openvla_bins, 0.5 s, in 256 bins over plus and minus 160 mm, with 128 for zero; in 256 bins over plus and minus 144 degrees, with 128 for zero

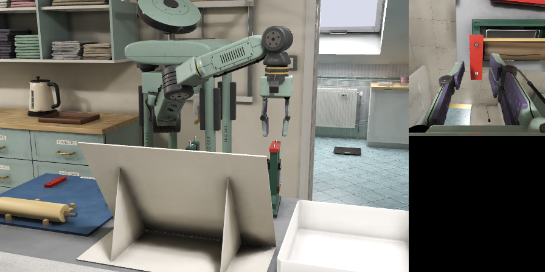R 197 -20 1271, 1 98 22, -97 -4 23, 40. Base. Camera 1358, -1 -98 -22

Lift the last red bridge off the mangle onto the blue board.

129 154 133 128 128 128 84 128 128 128
